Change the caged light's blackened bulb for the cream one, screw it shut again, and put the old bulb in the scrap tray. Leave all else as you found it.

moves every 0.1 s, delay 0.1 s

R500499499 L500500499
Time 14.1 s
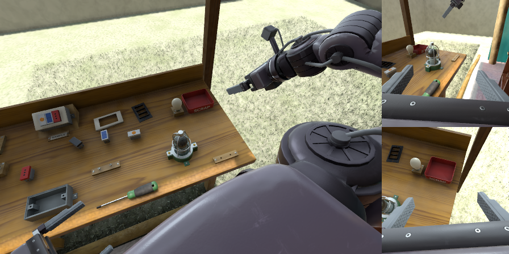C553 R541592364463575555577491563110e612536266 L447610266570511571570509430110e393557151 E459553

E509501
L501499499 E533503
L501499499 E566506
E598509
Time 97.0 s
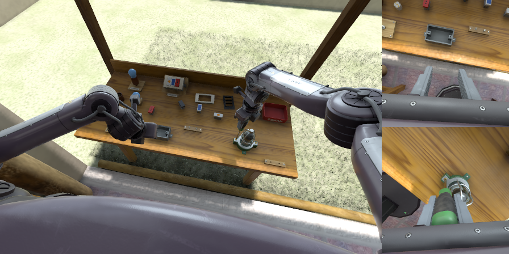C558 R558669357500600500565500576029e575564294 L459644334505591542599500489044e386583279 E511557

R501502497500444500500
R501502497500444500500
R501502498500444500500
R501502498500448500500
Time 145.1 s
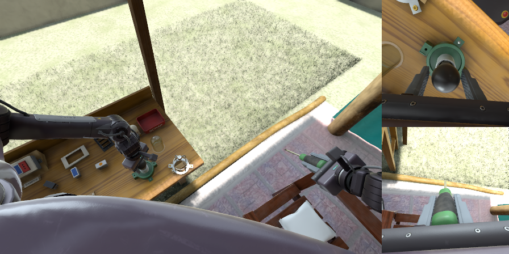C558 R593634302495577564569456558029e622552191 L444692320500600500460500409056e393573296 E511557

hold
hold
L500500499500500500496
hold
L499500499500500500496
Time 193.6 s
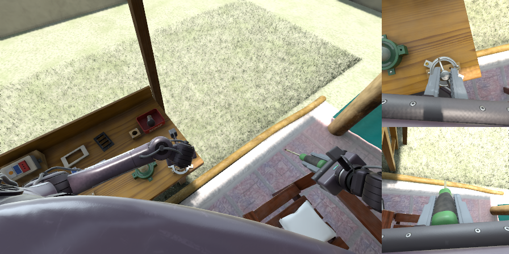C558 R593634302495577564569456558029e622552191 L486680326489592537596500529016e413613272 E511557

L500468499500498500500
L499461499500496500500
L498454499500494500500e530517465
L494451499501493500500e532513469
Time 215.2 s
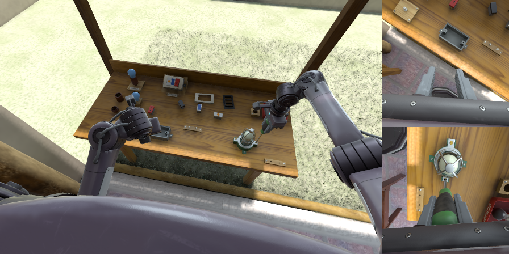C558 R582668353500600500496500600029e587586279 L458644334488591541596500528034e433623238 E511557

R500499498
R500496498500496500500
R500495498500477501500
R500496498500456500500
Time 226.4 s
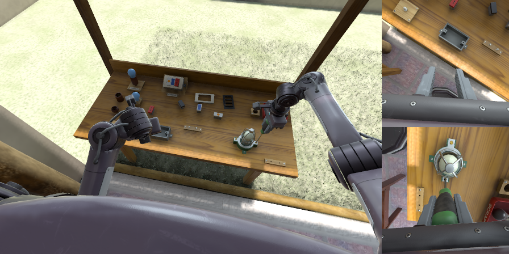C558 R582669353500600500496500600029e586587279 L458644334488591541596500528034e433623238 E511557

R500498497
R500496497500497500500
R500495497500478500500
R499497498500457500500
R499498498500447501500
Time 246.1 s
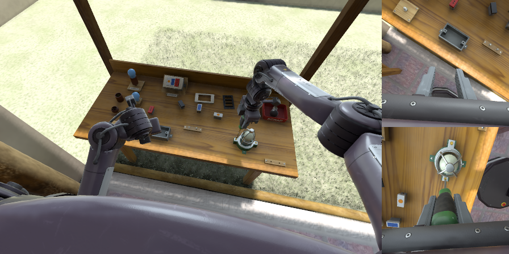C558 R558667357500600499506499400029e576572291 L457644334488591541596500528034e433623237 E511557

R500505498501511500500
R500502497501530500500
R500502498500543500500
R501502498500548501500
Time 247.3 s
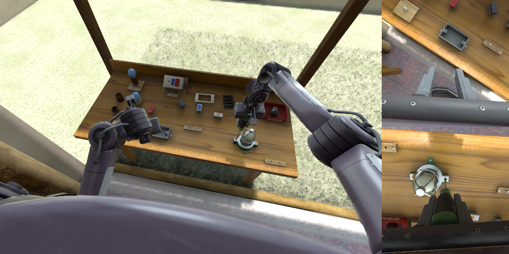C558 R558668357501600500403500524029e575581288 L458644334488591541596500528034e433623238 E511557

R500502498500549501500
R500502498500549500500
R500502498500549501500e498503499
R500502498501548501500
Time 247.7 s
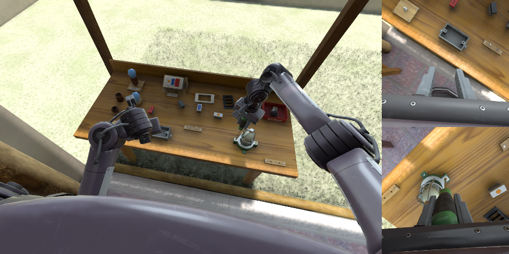C558 R558668358501600500437501578029e574582287 L458644334488591541596500528034e433623238 E511557

R500502497501537500500
R500502498500518501500
R501502498500505501500
R500502498
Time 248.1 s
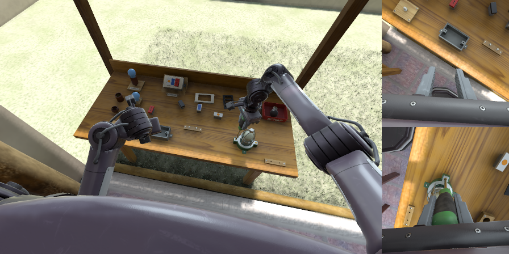C558 R558668358500600500476500597029e574583287 L458644334488591541596500528034e433623238 E511557

hold
R500500498
R500497498
R500495498500487500500
R500496498500465500500
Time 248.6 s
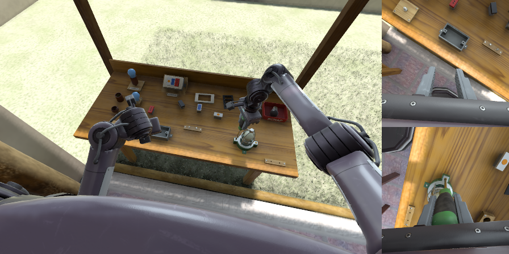C558 R557668357500600500473500596029e575583286 L457644334488591541596500528034e433623237 E511557

R500497498500451500500
R500497498500447500500
R500498498500446500500
R501499498500446500500
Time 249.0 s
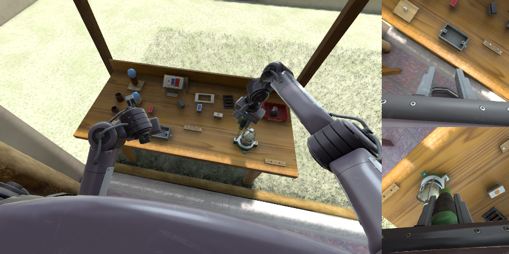C558 R557667357500600500422500562029e575582287 L457644334488591541596500528034e433623237 E511557

R501499499500446500500
R500499498500446500500
R500498498500445500500
R500498498500446500500e497489506
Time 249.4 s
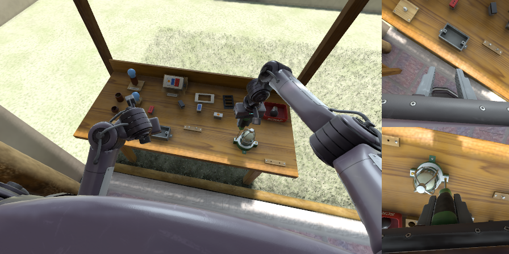C558 R557667357500600500401500484029e576579288 L457644334488591541596500528034e433623237 E511557

R500499498500446500500
R500498499500446500500
R500498499500446500500
R500499498500445500500
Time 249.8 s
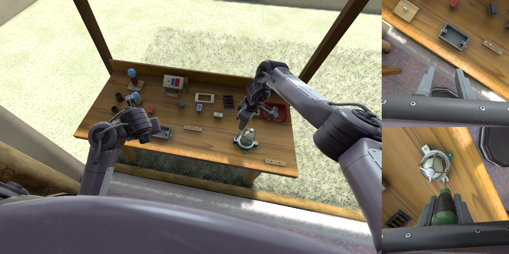C558 R558667357500600500445500416029e576575290 L457643334488591541596500528034e433623237 E511557

R500499498501445500500
R500498498501446500500
R500498498500446500500
R500499498500446500500
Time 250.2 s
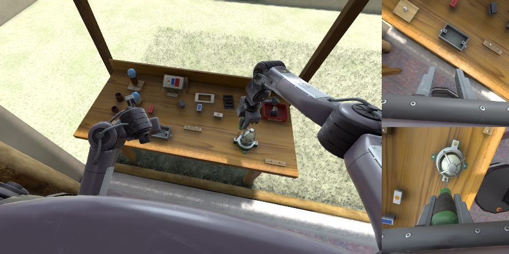C558 R558667357500600500535500406029e576571291 L457643334488591541596500528034e433623237 E511557

R500499499500446500500
R500498499500446500500
R499498498500446500500
R499499498501446500500
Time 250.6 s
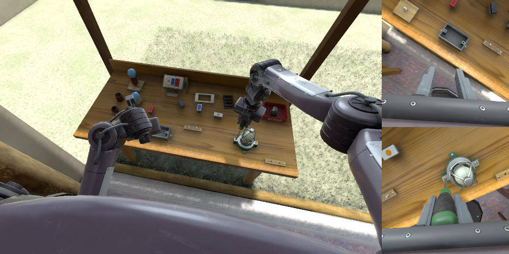C558 R558667357500600500593500463029e576567292 L458644334488591541596500528034e433623237 E511557

R500499498501446500500
R501499497500445500500e494488505
R500501498500458500500
R500503498500481500500
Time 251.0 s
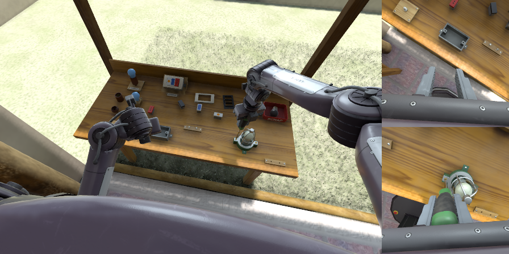C558 R557668357500600500591500542029e575563293 L457644334488591541596500528034e433623237 E511557

R500503498500508500500
R500503498500534500500
R500503498500550500500
R500502498501555501500
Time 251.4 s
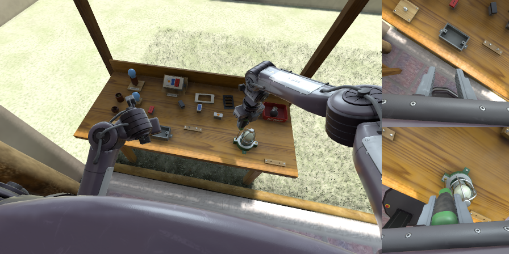C558 R558669358500600500596500528029e575565294 L458644334488591541596500528034e433623237 E511557

R501502498501555501500
R501502498500556501500
R500502498500556501500
R500502498500556500500
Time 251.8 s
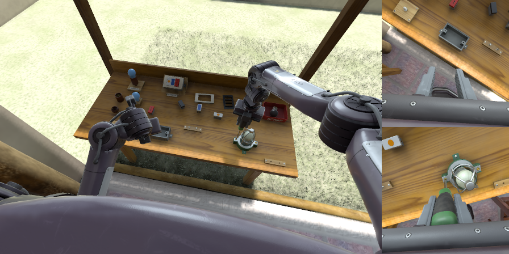C558 R558669358500600500580500440029e575570292 L457644334488591541596500528034e433623238 E511557

R500502497501556500500
R501502497501556501500
R501502498500555501500
R501502498500555501500
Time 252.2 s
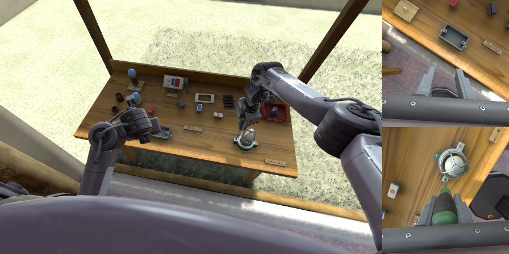C558 R558669358501600500520500402029e575573291 L458644334488591541596500528034e433623238 E511557

R500502497501556500500
R500502497501556501500
R500502497500556501500
R500502498500555501500
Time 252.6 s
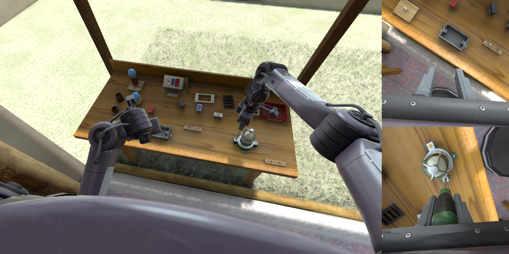C558 R558669358501600500433500426029e575577289 L458644334488591541596500528034e433623238 E511557

R500502497500555501500
R500502497501556501500
R500502497501556501500
R500502498500556501500
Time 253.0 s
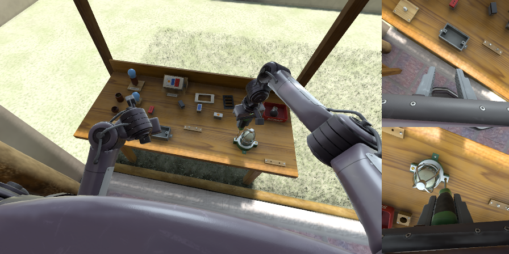C558 R558669357501600500400501500029e575581288 L458644334488591541596500528034e433623237 E511557

R500502498500555501500e496503500
R500502498500555500500
R500502498500556501500
R500502497501556501500
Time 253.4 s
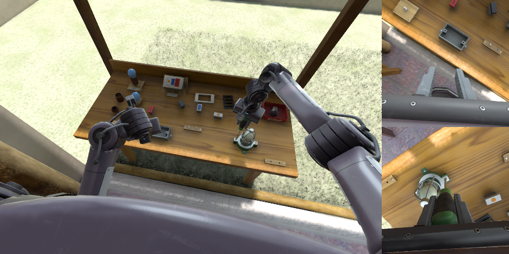C558 R557669358501600499425501566029e574581288 L458644334488591541596500528034e433623238 E511557

R500502497501543500500
R500502497501521501500
R500502498500506501500
R500502498
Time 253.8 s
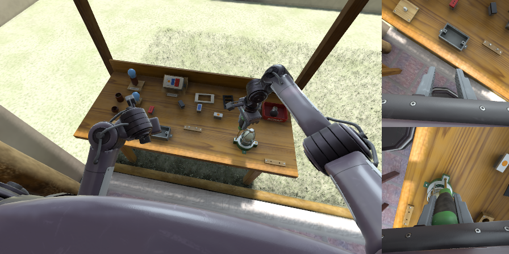C558 R557669358500600500474500597029e574584286 L458644334488591541596500528034e433623238 E511557

hold
hold
R500499497
R500496497501497501500
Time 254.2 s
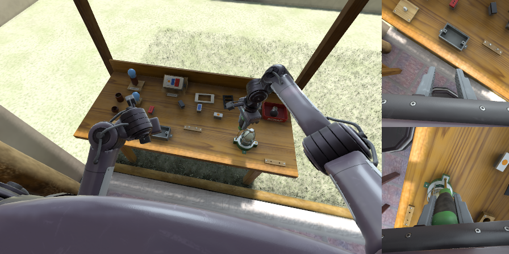C558 R557669358500600500475500597029e574584287 L458644334488591541596500528034e433623238 E511557

R500495497500478501500
R500496498500457500500
R500498498500448500500
R501499498500446500500
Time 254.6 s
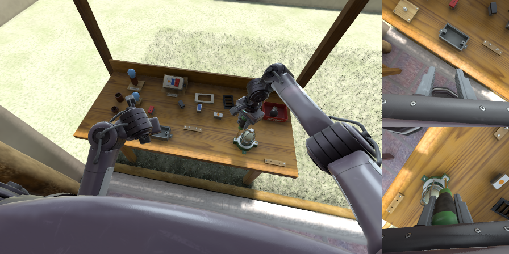C558 R557668357500600500436500577029e575583286 L457644334488591541596500528034e433623237 E511557

R501498499500446500500
R500498498500446500500
R500498498500446500500
R501499498500445500500
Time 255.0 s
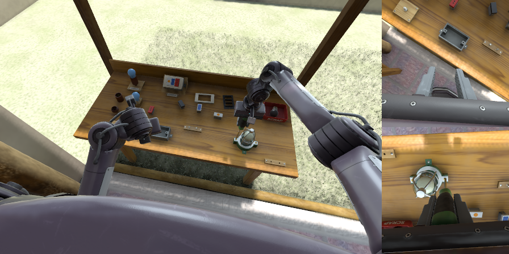C558 R557668357500600500400500505029e575580287 L457644334488591541596500528034e433623237 E511557

R500499498500445500500
R500498498501446500500e499490506
R500498498501446500500
R501498499500446500500
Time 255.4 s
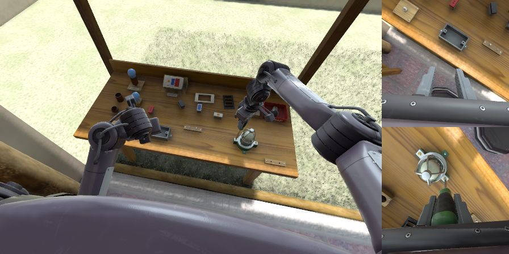C558 R558668357500600500437500422029e577576289 L457644334488591541596500528034e433623237 E511557

R500499499500446500500
R500499499500446500500
R500499498500446500500
R499498498501445500500
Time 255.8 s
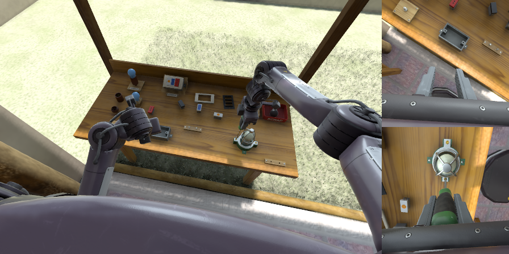C558 R558668357500600499514499401029e575573291 L457644334488591541596500528034e433623237 E511557

R499498498501445500500
R501498498500446500500
R500499498500446500500
R499499498501446500500
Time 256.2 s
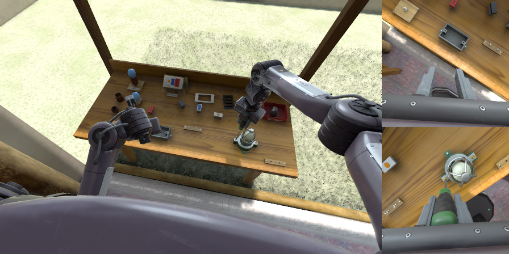C558 R558668357500600500577500436029e576571291 L457644334488591541596500528034e433623237 E511557

R499499497500446500500
R500498498500446500500
R500499498500446500500
R500500498500449500500
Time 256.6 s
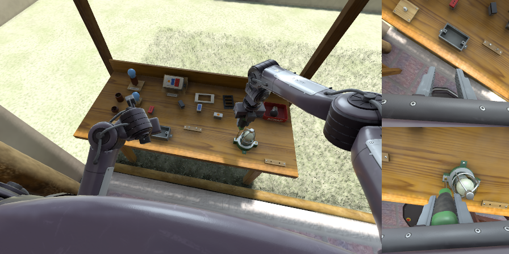C558 R557668357500600500597500524029e576566293 L457644334488591541596500528034e433623237 E511557

R500502498500469500500
R501503498501493500500
R500503498501521500500
R500502498500544501500
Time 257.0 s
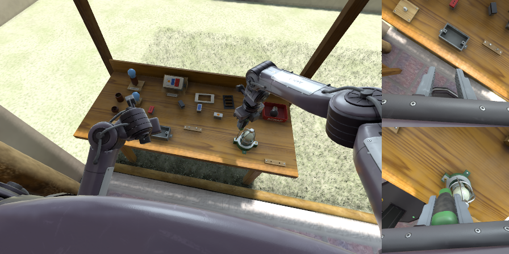C558 R558668357500600500590500545029e575565293 L458644334488591541596500528034e433623237 E511557

R500502499500554501500
R501502498500555501500
R500502498500555500500
R500502498500556500500
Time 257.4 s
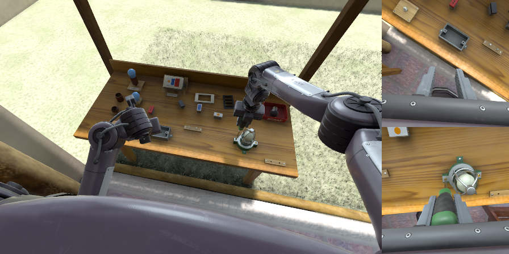C558 R558669358500600500595500468029e575569292 L458644334488591541596500528034e433623237 E511557

R500502497501555501500
R501502497501555501500
R501502498500555501500
R500502498500556501500
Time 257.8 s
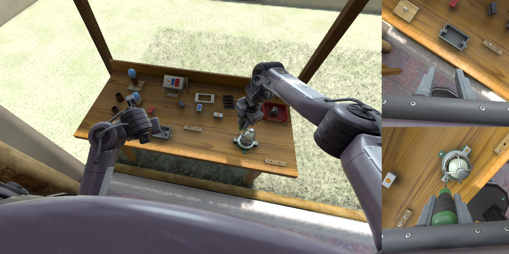C558 R558669358500600500540500408029e575573291 L458644334488591541596500528034e433623238 E511557

R500502497500556500500
R500502497501555500500
R500502497501555501500
R501502498500555501500e496504499
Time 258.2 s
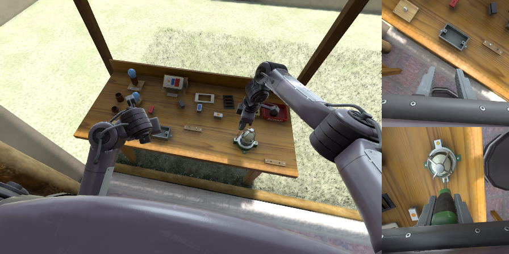C558 R558669357501600500459500409029e575576290 L458644334488591541596500528034e433623237 E511557

R500502498500555501500
R500502497500555500500
R500502497500556500500
R500502497500556501500
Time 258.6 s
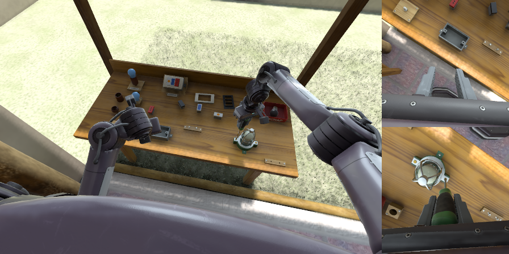C558 R558669358500600500405500469029e575578289 L458644334488591541596500528034e433623237 E511557

R500502497501555501500
R500502497501555501500
R500502498500555501500
R500502498500555501500
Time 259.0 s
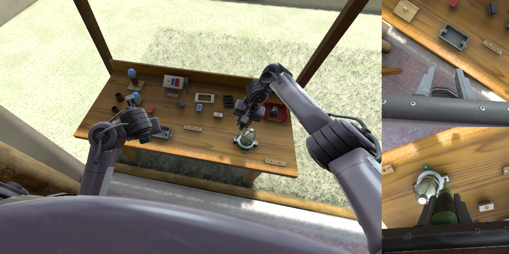C558 R557669358500600500418500558029e574582287 L457644334488591541596500528034e433623238 E511557

R500502498500556500500
R500502498500552500500
R500502497501532500500e499502499
R500502497501512501500
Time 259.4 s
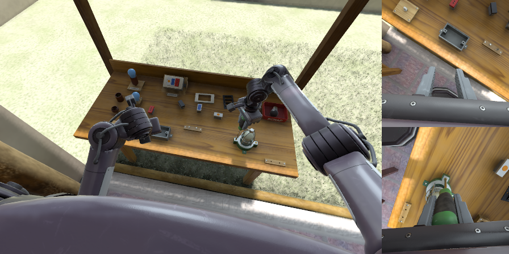C558 R557669358501600500473500596029e574584286 L458644334488591541596500528034e433623237 E511557

hold
hold
R500499498500500500500
R500496498500496500500
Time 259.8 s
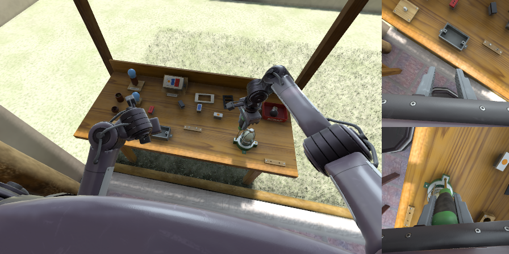C558 R557669357500600500476500597029e574584286 L458644334488591541596500528034e433623238 E511557

R500495498500477500500
R500496498500457500500
R501498497500448500500
R501498497500446500500
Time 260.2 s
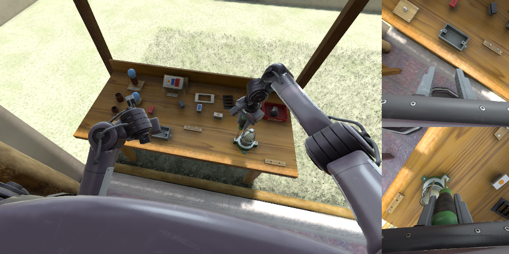C558 R557668357500600500436500577029e575583286 L457644334488591541596500528034e433623237 E511557

R500498498500446500500
R500499499500446500500
R500499499500446500500
R500498498500445500500
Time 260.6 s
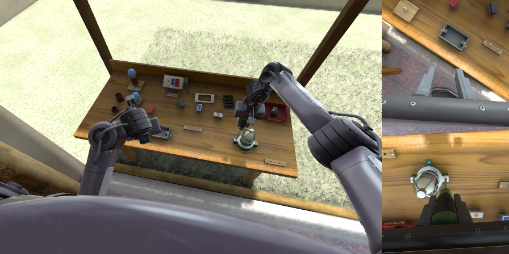C558 R558668357500600500400500505029e575581287 L457644334488591541596500528034e433623237 E511557

R500498498500445500500
R500498499500446500500
R500499498500446500500
R500499498500446500500
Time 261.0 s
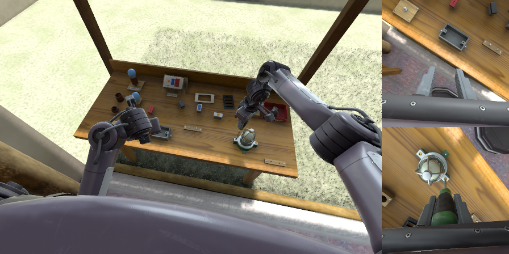C558 R558668357500600500429500429029e575578289 L457644334488591541596500528034e433623237 E511557

R500499498500446500500
R500499498500446500500
R500498499501446500500
R500498498501446500500
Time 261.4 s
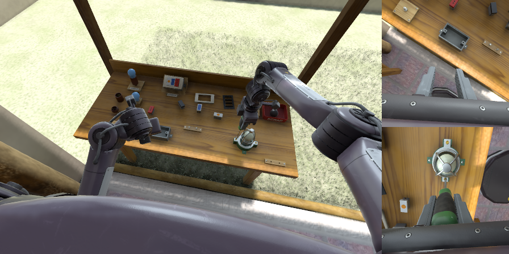C558 R558668357500600500515500401029e576575290 L457644334488591541596500528034e433623237 E511557

R500499498500445500500e496489505
R500499498500445500500
R500498498500446500500
R500498498500446500500
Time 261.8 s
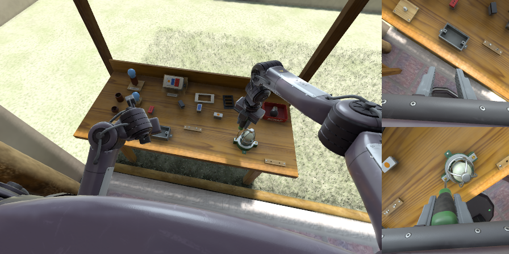C558 R557668357500600500577500437029e576571291 L457644334488591541596500528034e433623237 E511557

R500498498500446500500
R499499498500446500500
R500499498500446500500
R500500498501450500500
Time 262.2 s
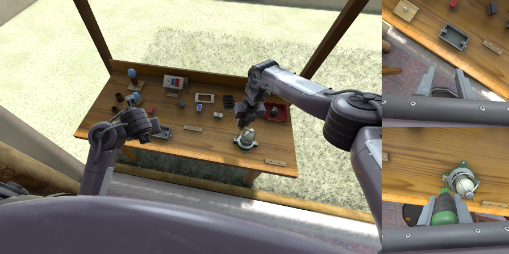C558 R557668357500600500597500525029e576566293 L457644334488591541596500528034e433623237 E511557

R500502498500469500500
R500503498500493500500
R500502498500522500500
R500503498500544501500
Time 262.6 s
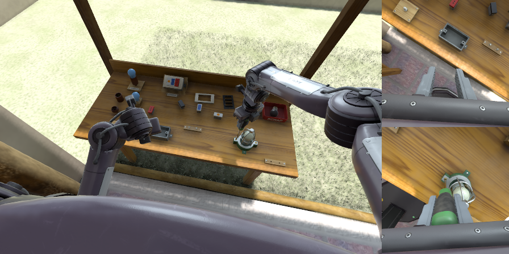C558 R557669358501600500593500537029e575566293 L458644334488591541596500528034e433623237 E511557

R501502498500553501500
R500502498501555500500
R500502498501555500500
R501502498500555501500
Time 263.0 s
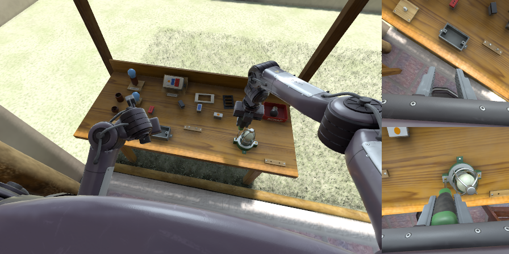C558 R557669358501600500595499468029e575569292 L458644334488591541596500528034e433623237 E511557

R501502498500556501500
R500502497501556500500
R500502497501555500500
R501502498500555501500
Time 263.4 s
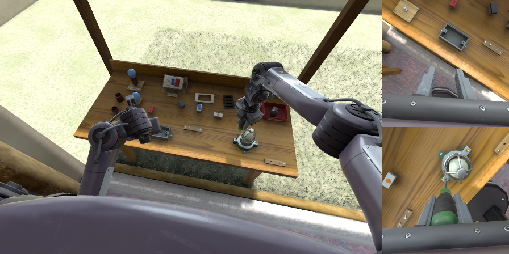C558 R558669358501600500530500405029e575574291 L458644334488591541596500528034e433623237 E511557

R501502498500556501500
R500502497501556501500
R500502497501556501500
R500502498500555501500
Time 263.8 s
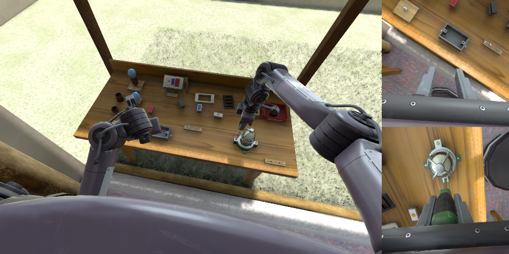C558 R558669358500600500450500414029e575577289 L458644334488591541596500528034e433623238 E511557

R500502498500555501500
R500502497500556500500
R500502497501556501500
R500502497501555501500
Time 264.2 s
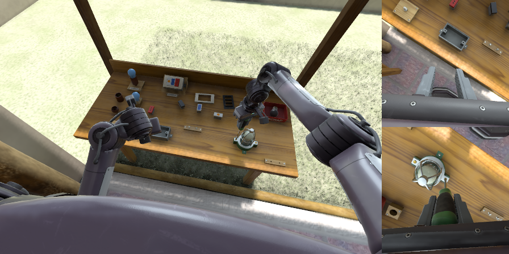C558 R558669358501600500405500469029e574579289 L458644334488591541596500528034e433623237 E511557

R500502498500555501500
R500502498500555501500e496503500
R500502498500555500500
R500502497500556500500
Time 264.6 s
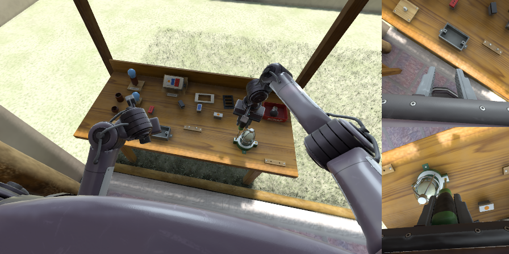C558 R558669358500600499418501558029e574582288 L458644334488591541596500528034e433623238 E511557

R500502497501556500500
R500502497501552501500
R501502497501532501500
R500502498
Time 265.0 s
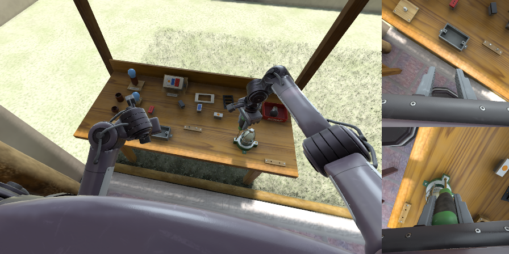C558 R557669357500600500474500596029e574586286 L458644334488591541596500528034e433623238 E511557

R500502498
R500502498500501500500
hold
hold
